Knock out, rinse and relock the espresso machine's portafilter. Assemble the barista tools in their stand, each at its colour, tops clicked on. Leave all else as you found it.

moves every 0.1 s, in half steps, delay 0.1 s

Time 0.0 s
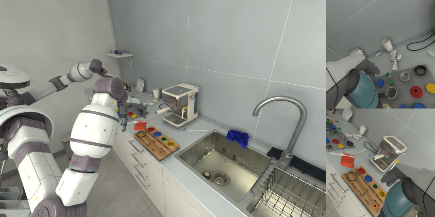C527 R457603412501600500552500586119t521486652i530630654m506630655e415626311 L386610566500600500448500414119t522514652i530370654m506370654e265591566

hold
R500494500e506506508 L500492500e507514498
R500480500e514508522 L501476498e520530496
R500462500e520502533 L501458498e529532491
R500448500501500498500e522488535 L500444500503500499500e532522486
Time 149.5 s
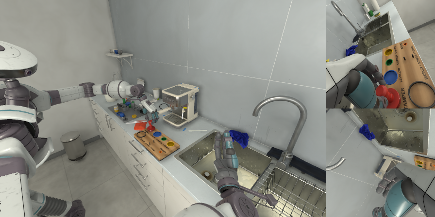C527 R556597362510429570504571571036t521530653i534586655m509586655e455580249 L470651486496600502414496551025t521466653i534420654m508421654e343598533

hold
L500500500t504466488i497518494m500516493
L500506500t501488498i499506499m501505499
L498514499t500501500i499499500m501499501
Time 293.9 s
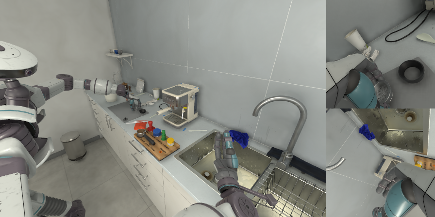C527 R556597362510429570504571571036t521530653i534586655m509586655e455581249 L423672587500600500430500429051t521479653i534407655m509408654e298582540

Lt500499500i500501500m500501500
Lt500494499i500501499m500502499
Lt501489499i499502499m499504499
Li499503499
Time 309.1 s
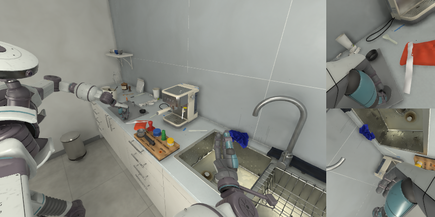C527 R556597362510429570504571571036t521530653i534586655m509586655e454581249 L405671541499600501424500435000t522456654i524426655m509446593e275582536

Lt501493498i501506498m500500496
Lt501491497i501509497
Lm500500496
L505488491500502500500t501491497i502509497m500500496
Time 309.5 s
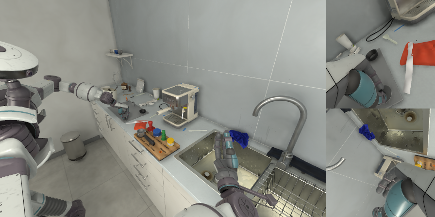C527 R556597362510429570504571571036t521530653i534586655m509586655e454581249 L405671541499600501424500435000t522454653i524427655m509446590e275582536

L514470477500506500500m500500496
L536454445500514500500m500500496e529478508
L561448411500522500500t501492498m500500496
L577450389502528501500
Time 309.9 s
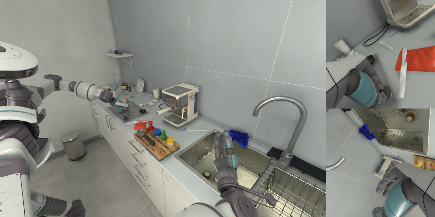C527 R555597362510429570504571571036t521530653i534586655m509586655e455581249 L410665534499600501420500440000t522454653i525427654m509446585e277580537

L580456380499530502500m500500496e587484518
L580460380499532502500e597480515
L581462382500532500500e604478511
L580466380500532500500m500499498e610480507
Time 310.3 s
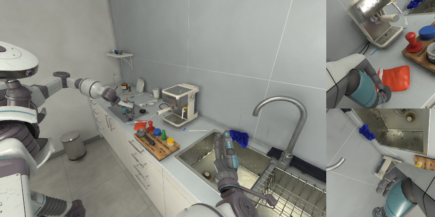C527 R556597362510429570504571571036t521530653i534586655m509586655e455581249 L426656510499600502409500459000t522454653i525427654m509446580e294576540

L581470378500532500500e614482502
L583470378500532500500e620482495
L582478380500532500500e620486489
L568494397500528500500e604494488
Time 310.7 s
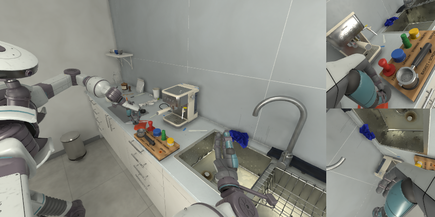C527 R556597362510429570504571571036t521530653i534586655m509586655e455581249 L442650485499600503402499480000t522454653i525427654m509445579e318572540

L552500423499520497500e577498487
L528516457498512499500
L513510481
L501510496
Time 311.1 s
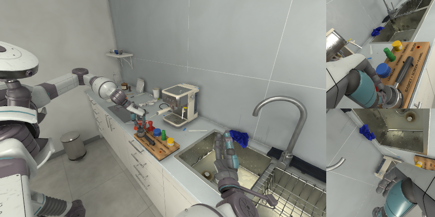C527 R556597362510429570504571571036t521530653i534586655m509586655e454581249 L452650471499600503400499493000t522454653i525427654m509445579e336572537

L500506500
hold
hold
hold
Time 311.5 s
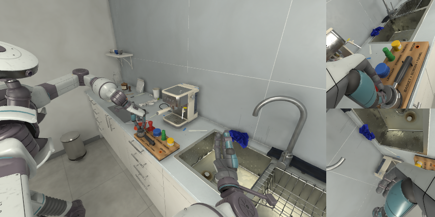C527 R556597362510429570504571571036t521530653i534586655m509586655e454581249 L452651470499600502400499493000t522454653i525427654m509445579e336573537

hold
hold
hold
hold
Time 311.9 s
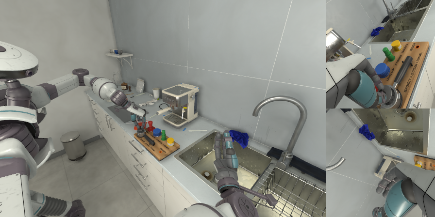C527 R556597362510429570504571571036t521530653i534586655m509586655e455581249 L452651471499600502400500493000t522454653i525427654m509445579e336573537

hold
L499508497503502499500
L499516497503502497500
L499520497
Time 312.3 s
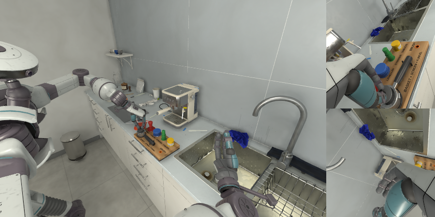C527 R556597362510429570504571571036t521530653i534586655m509586655e455581249 L452652470500600503400500494000t522454653i525427654m509445579e336573537

L500518500
L500516500
L500514500
L500512500
